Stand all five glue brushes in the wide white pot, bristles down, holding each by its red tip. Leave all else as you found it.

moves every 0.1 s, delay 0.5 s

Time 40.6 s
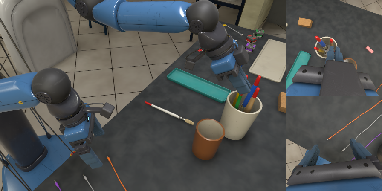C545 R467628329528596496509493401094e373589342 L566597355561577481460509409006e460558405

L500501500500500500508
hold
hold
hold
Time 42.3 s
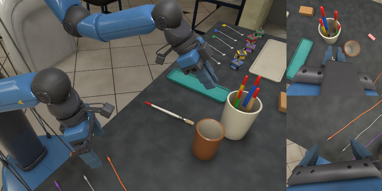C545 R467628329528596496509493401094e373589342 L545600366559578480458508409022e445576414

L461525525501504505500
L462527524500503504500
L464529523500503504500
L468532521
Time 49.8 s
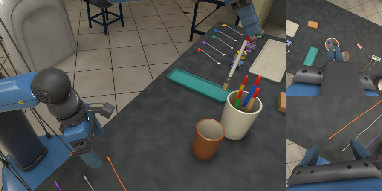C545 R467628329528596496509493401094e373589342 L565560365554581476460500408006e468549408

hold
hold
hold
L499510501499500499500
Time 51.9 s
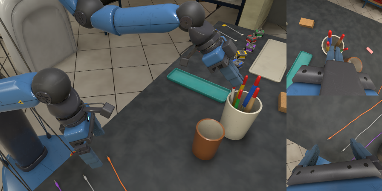C545 R467628329528596496509493401094e373589342 L565598365565570471460500408006e455568414

hold
L493497503
L482495508
L470494514502500502500
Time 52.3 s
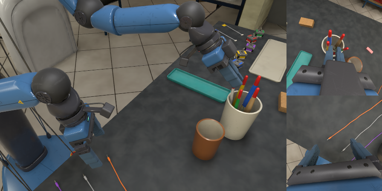C545 R467628329528596496509493401094e373589342 L565599365565571471460500408016e455568414

L461492518504500507500
L459492519505500512540
L463494517506500515540
L466495515508500516540
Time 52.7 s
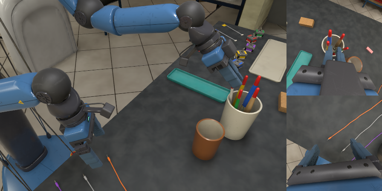C545 R467628329528596496509493401094e373589342 L564598366565571471460500408015e454569415

L466494515508500517540
L468493514506500514540
L472493513504500509527
L480495510503500506500
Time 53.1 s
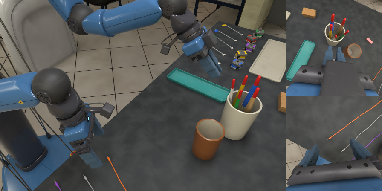C545 R467628329528596496509493401094e373589342 L549595373558578475460500408015e446576418

L491497505
hold
hold
hold
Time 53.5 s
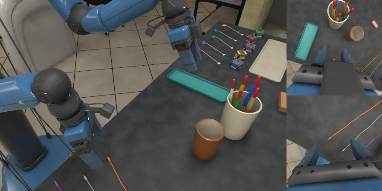C545 R467628329528596496509493401094e373589342 L534593379539591483460500408053e446576418

hold
hold
hold
hold
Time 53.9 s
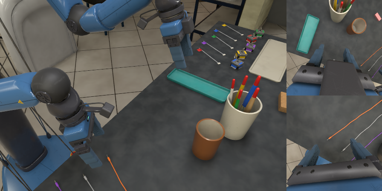C545 R467628329528596496509493401094e373589342 L529591382534593485460500408066e445577419

hold
hold
hold
hold
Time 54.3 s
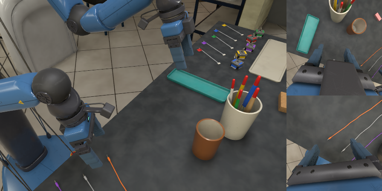C545 R467628329528596496509493401094e373589342 L529591381534593485460500408066e446577418

hold
hold
hold
hold
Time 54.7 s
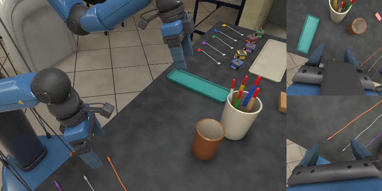C545 R467628329528596496509493401094e373589342 L529591381534593485460500408066e446577418

hold
hold
hold
hold
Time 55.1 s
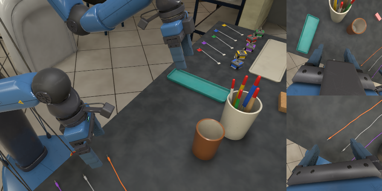C545 R467628329528596496509493401094e373589342 L529591381534593485460500408066e446577418

done
